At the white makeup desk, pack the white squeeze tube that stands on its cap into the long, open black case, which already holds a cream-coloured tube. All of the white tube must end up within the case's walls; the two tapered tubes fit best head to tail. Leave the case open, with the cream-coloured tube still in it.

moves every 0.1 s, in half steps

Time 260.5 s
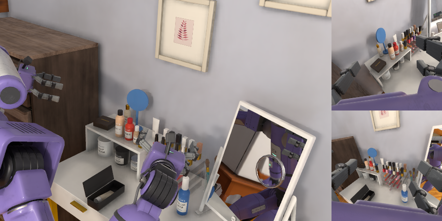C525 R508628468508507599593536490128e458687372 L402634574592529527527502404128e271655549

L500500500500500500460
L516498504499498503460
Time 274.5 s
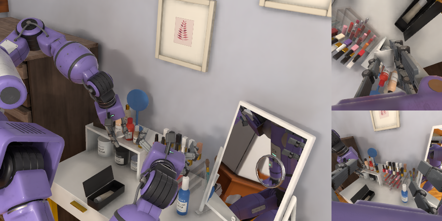C525 R508628468508507599593536490128e459687372 L465667537524593527406529480032e383580563

L472560461498558529500
L476560463496558528500
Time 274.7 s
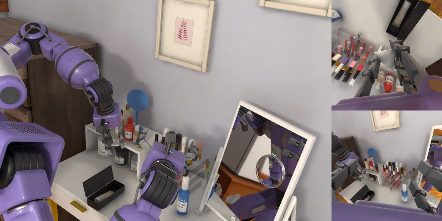C525 R508628468508507599593536490128e459687372 L463672534520595523402521497032e385584564

L479562468493558527500
L481564472489556525500e518544511
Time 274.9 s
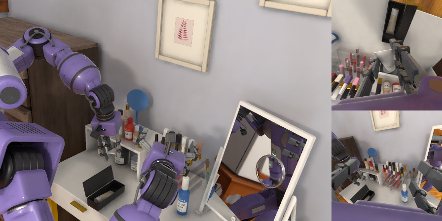C525 R508628468508507599593536490128e459687372 L460681529512598515403509523032e387589565

L483560475489552520500e515542510
L485552479489548518500e514540508
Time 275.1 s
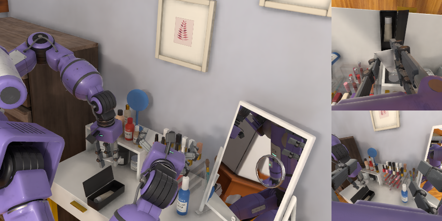C525 R508628468508507599593536490128e459687372 L458687527507599508409503541032e389594566

L488540484490538515500
L490530487490528511500
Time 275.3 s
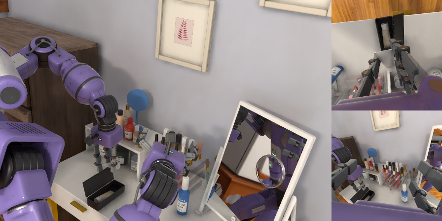C525 R508628468508507599593536490128e459687372 L457690525503600505414501551032e390598567

L496516493494516506500
L499506498
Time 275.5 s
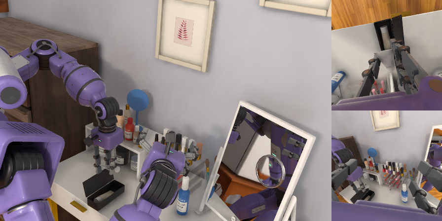C525 R508628468508507599593536490128e459687372 L457693524501600502418500557032e391600567

hold
hold
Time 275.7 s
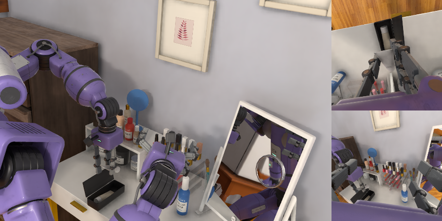C525 R508628468508507599593536490128e459687372 L457693524501600502418500557032e391600567

L500516500
L500534500
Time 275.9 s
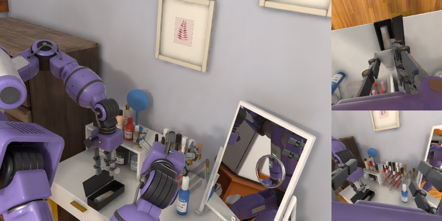C525 R508628468508507599593536490128e459687372 L457694524501600502418500557032e391601567

L500550500
L500556500
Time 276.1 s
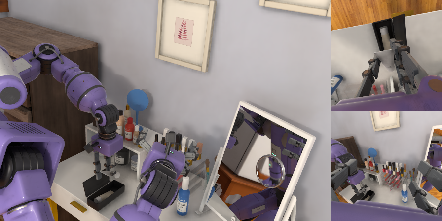C525 R508628468508507599593536490128e459687372 L457701524501600502418499557032e392604567

L501558502501500497500e512530500
L501554502e511526498
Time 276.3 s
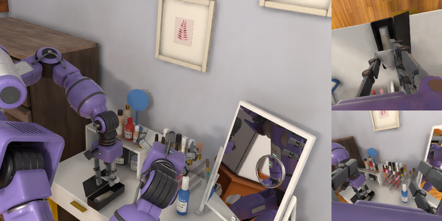C525 R508628468508507599593536490128e458687372 L457707525502600502418500557032e394608567

L502546503e509526499
L502538503e510522497
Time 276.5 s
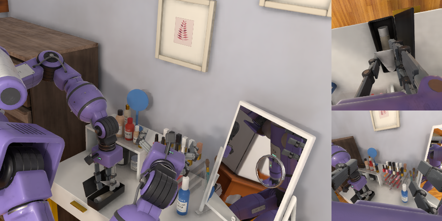C525 R508628468508507599593537490128e459687372 L457712525502600502418500557032e395611567

L502526503e504516500
L504518502
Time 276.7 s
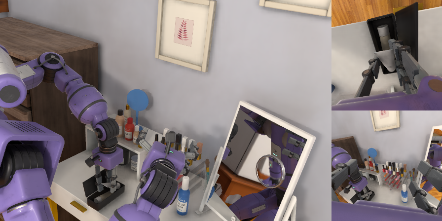C525 R508628468508507599593536490128e458686372 L457715525502600502418500557032e396612567

L498514501
hold
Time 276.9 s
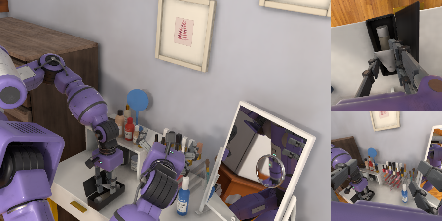C525 R508628468508507599593536490128e458687372 L458716525502600502418501557032e396614567

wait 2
L500500500500500500510
L500500500500500500508
hold
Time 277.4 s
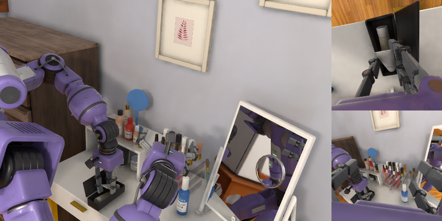C525 R508628468508507599593536490128e458687372 L457716525502600502418500557032e396614567

hold
hold
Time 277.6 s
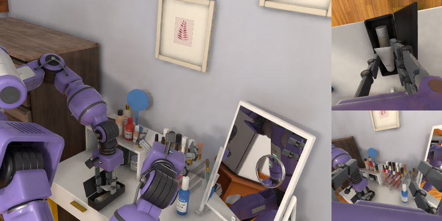C525 R508628468508507599593536490128e458687372 L458716525502600502418501557040e396614567

hold
L502486499
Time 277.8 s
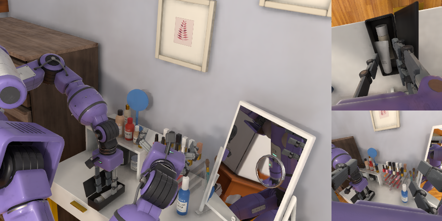C525 R508628468508507599593536490128e458687372 L457715525502600502418500557041e396614567

L503460498
L505432497502500496500
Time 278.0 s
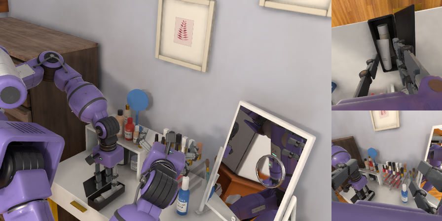C525 R508628468508507599593536490128e458687372 L458710525503600502418501557041e395611567

L505414497504500486500
L505408497504500479540e459434510
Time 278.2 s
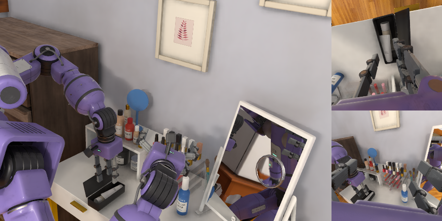C525 R508628468508507599593536490128e458687372 L459700525509599504418505557041e392606568

L501412502505500476540e456434507
L499424503506500478540
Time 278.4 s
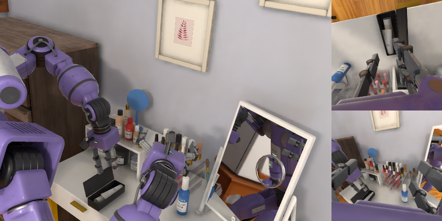C525 R508628468508507599593536490128e458687372 L459690525518598506419512557041e387598569

L498438504504500484540
L498460504501500490540
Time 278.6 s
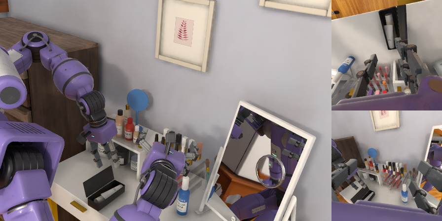C525 R508628468508507599593536490128e459687372 L458684525524597508419515557059e383594569

L498484504501500497540
L500498500
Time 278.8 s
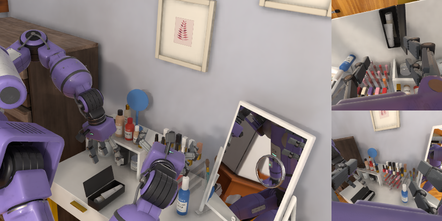C525 R508628468508507599593536490128e459687372 L458683526525597508420516557091e381593570

hold
hold
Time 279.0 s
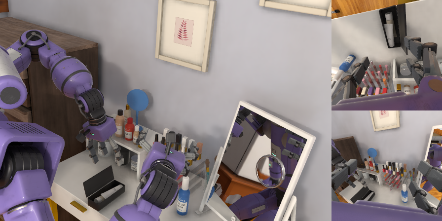C525 R508628468508507599593536490128e459687372 L458683525524597508420516557090e382593570

hold
hold
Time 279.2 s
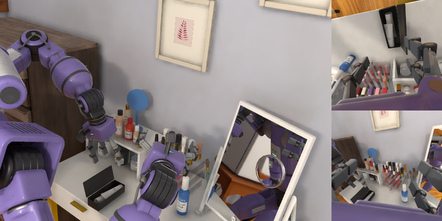C525 R508628468508507599593536490128e459687372 L458683526524597508420516557090e382593570

hold
hold
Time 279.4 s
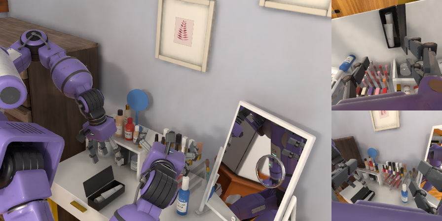C525 R508628468508507599593536490128e459687372 L458683525524597508420515557090e382593570

hold
hold
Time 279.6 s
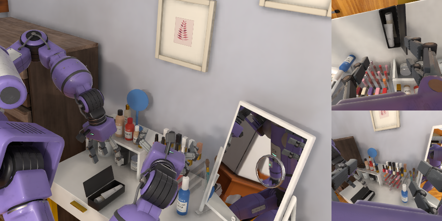C525 R508628468508507599593536490128e459687372 L458683525524597508420515557090e382593570

done
